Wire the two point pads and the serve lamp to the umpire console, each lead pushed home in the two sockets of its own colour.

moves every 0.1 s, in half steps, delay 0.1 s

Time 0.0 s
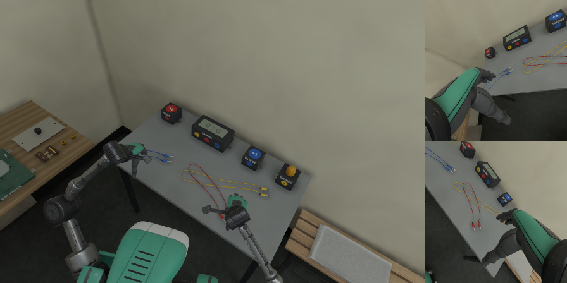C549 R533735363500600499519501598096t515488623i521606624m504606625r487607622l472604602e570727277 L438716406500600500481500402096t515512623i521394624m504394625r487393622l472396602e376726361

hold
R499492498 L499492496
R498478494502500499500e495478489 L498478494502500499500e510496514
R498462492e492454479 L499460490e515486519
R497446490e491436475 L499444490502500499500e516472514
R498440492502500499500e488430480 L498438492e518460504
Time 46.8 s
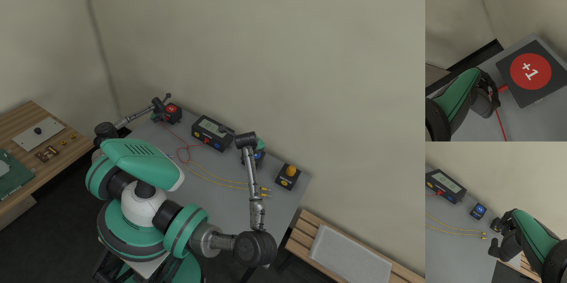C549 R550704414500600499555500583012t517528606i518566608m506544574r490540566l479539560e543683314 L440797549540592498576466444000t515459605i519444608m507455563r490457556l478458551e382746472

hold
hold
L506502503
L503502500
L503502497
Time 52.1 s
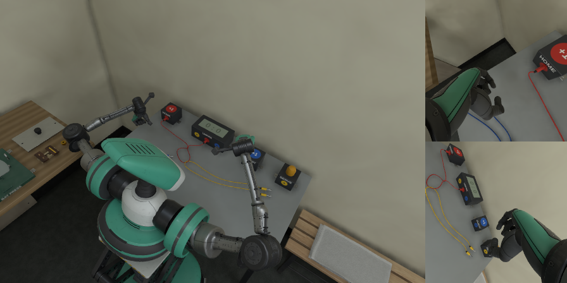C549 R547711421533594510492492599012t517528606i518566608m506544574r490540566l479539560e548690312 L422773519540592498575466443012t518472607i517433608m507457574r490460566l479461560e353735456

R487508518508454469500e513522496
R487506521511454469500e514524494
R487500524515452465500e516526493
R490496527520452460500e517528494
R494486534528452457500e517532494
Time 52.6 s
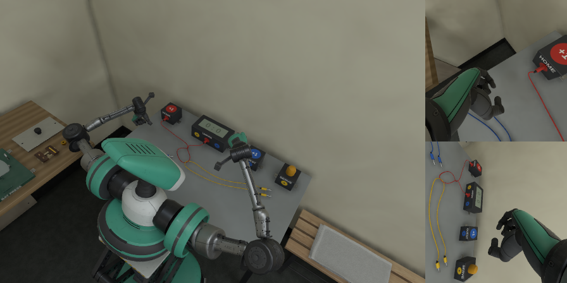C549 R544711428549579537450491586012t517528606i518566608m506544574r490540566l479539560e552696311 L422774519540592498575466444012t518472607i517433608m507457574r490460566l479461560e353735456

R500472542537456455500e518536493
R511456545547462456500e520540494
R524440544554470460500e518542496
R540428537559480469500e516540493
R551424528561488476500
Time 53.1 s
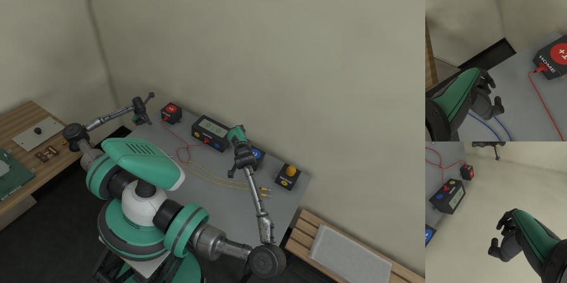C549 R548698440554537576423484562012t517528606i518566608m506544574r490540566l479539560e556705310 L422774519540592498575466444012t518472607i517433608m507457574r490460566l479461560e353735457

R562418517561494481500
R571422505559498483500e511536497
R575426495559498483500e507532496
R573434483559498483500
R573446471557496483500
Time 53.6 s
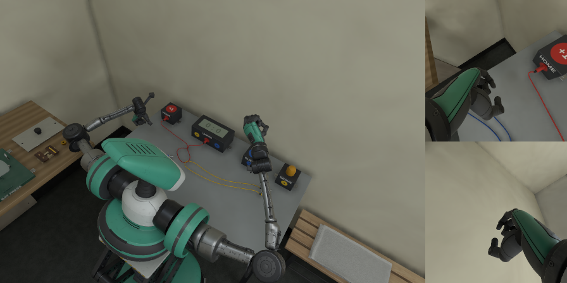C549 R565677442553486584417469547012t517528606i518566608m506544574r490540566l479539560e559713309 L422773519540592498575466443012t518472607i517433608m507457574r490460566l479461560e353735456

R568460460552496479500
R555474453551494474500
R545492446548492472500
R538510439544490467500
R532524431541492462500
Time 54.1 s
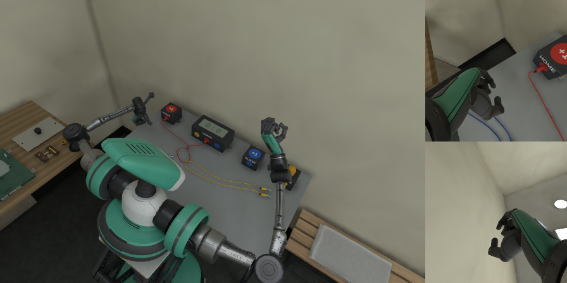C549 R578671429539442571408472528012t517528606i518566608m506544574r490540566l479539560e561724308 L422774519540592498575466444012t518472607i517433608m507457574r490460566l479461560e353735456

R534542421541494456500
R539560409542504446500e499564499
R556572406545520438500e501584510
R570572421546540439500e502604527
R575564453545552449500e504606549
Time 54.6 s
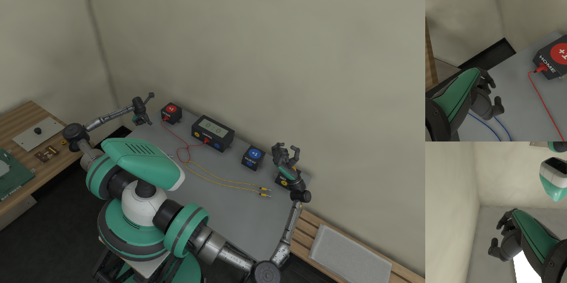C549 R588684407508409541406507534012t517528606i518566608m506544574r490540566l479539560e561743310 L422773519540592498575466443012t518472607i517433608m507457574r490460566l479461560e353735456

R568552491541556459500e506598571
R555542527537554463500e507582592
R540534559532550467500e507564609
R520528588528544469500e506546622
R498518613525538469500e501528633
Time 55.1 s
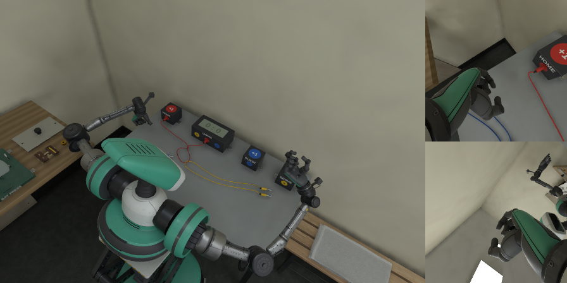C549 R600695414487401511435517574012t517528606i518566608m506544574r490540566l479539560e562762333 L422773519540592498575466444012t518472607i517433608m507457574r490460566l479461560e353735456

R474500629527528470500e495510644
R451476626531512480500e485496649
R441456602537490497500e472488644
R446442560545466520500e459488634
R469446514554444539500e447492622
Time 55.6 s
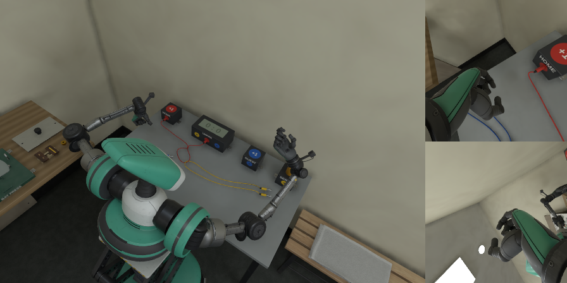C549 R589688439479404481438498578012t517528606i518566608m506544574r490540566l479539560e557762370 L422774519540592498575466444012t518472607i517433608m507457574r490460566l479461560e353735457

R500470477564426555500
R531510455575416563500
R555554447591416568500
R565588452601424569500
R561602467608438570500
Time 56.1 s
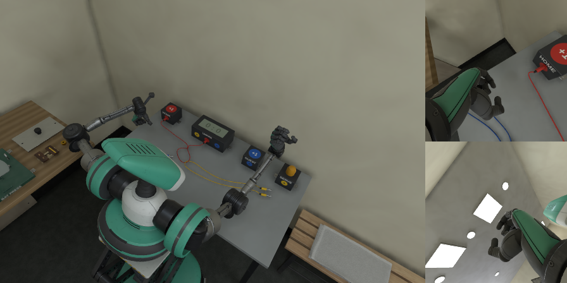C549 R599694428553445436428430501012t517528606i518566608m506544574r490540566l479539560e539760395 L422774519540592498575466444012t518472607i517433608m507457574r490460566l479461560e353735457

R549596481612452572500
R534572500612464575500
R516544515605472573500
R500516523592476566500
R496502518578482555500
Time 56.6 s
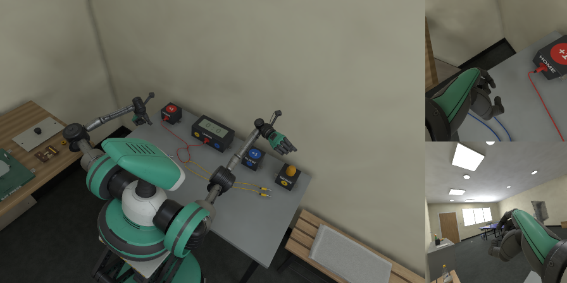C549 R607713430576543452483441421012t517528606i518566608m506544574r490540566l479539560e526736409 L422774519540592498575466444012t518472607i517433608m507457574r490460566l479461560e353735457

R499500507565490542500e489412500
R506508491550500530500e493434496
R514516477537508520500e499456493
R518524467527512515500e503470494
R521532462521516513500e506478494
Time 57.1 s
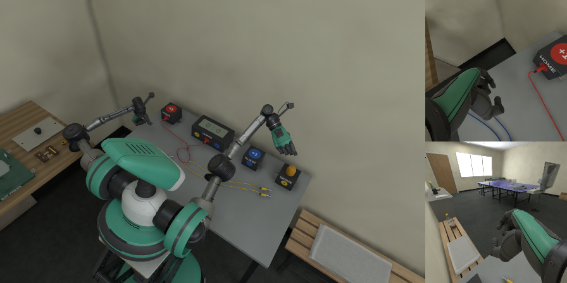C549 R608717428562575477493476403012t517528606i518566608m506544574r490540566l479539560e525721409 L422774519540592498575466444012t518472607i517433608m507457574r490460566l479461560e353735456

R518536465517516511500e506480494
R515540467514516511500e504482493
R510540473514516511500e507482493
R504546476511514511500e503486497
R500544483509512511500e501488496
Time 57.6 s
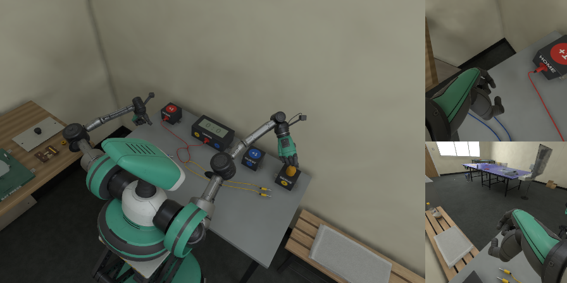C549 R611728421551583480482488402012t517528606i518566608m506544574r490540566l479539560e526717407 L422774519540592498575466444012t518472607i517433608m507457574r490460566l479461560e353735456

R496544490509510511500e503486497
R493544493509510511500e501486496
R492544497507508513500e501486493
R487542501506506511500e500488497
R484538504504504510500e500488500
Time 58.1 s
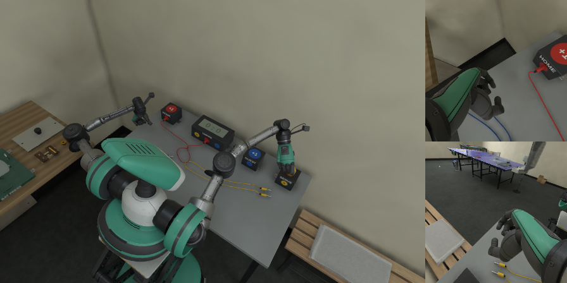C549 R609740419541589482475492403012t517528606i518566608m506544574r490540566l479539560e526713407 L422774519540592498575466444012t518472607i517433608m507457574r490460566l479461560e353735457

R482536507504504510500e497486497
R480534509504502510500e499488499
R480534511504502510500e499490496
R479530513503500508500e497490500
R479530516503500508500e497492497
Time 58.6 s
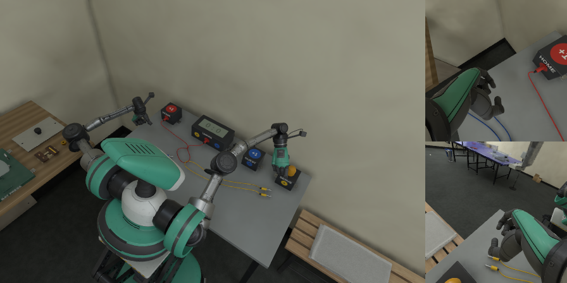C549 R604749422534593484474493404012t517528606i518566608m506544574r490540566l479539560e525711406 L422774519540592498575466444012t518472607i517433608m507457574r490460566l479461560e353735457

R477524517501498507500e494492500
R477522517501498507500e497492497
R476520516501498507500e500490497
R477518517503498506500e497488497
R477514517503498506500e493490499
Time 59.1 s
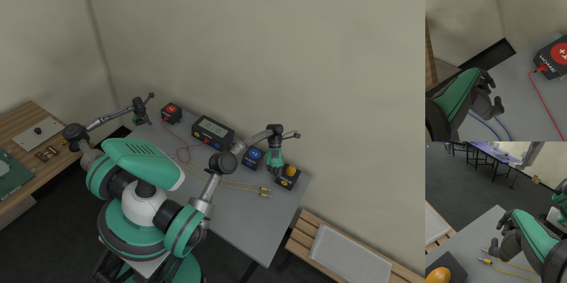C549 R598754426529595486476493403012t517528606i518566608m506544574r490540566l479539560e524708406 L422774519540592498575466444012t518472607i517433608m507457574r490460566l479461560e353735456

R479516516501498504500e494494500
R480512514501498504500e497494500
R482510513501496504500e497492497 Le501496501
R483508511e497492497
R484508513503498503500e494496500
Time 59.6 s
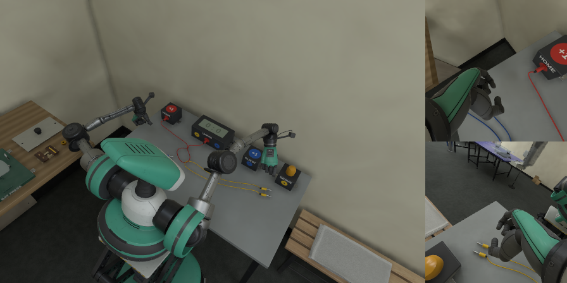C549 R593758430526596488479493403012t517528606i518566608m506544574r490540566l479539560e523707405 L422774519540592498575466444012t518472607i517433608m507457574r490460566l479461560e353734456

R486504511501498501500e496496501
R489504509501498501500e500496500
R492504506501498501500e500494497
R493502504
R494502503
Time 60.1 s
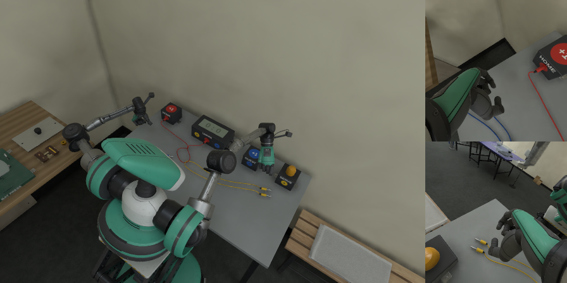C549 R590759432525596489480494402012t517528606i518566608m506544574r490540566l479539560e522706405 L422774519540592498575466444012t518472607i517433608m507457574r490460566l479461560e353735456

hold
hold
R500500500
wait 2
R500516500
R500536500
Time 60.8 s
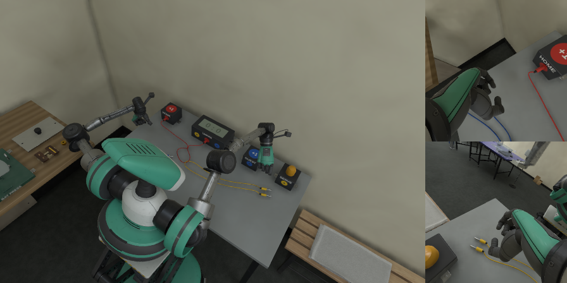C549 R590760433525596489480494402012t517528606i518566608m506544574r490540566l479539560e522706405 L422774519540592498575466444012t518472607i517433608m507457574r490460566l479461560e353735456

R500560500499500501500
R499576501
R500592503
R500600503
R500604503501498501500
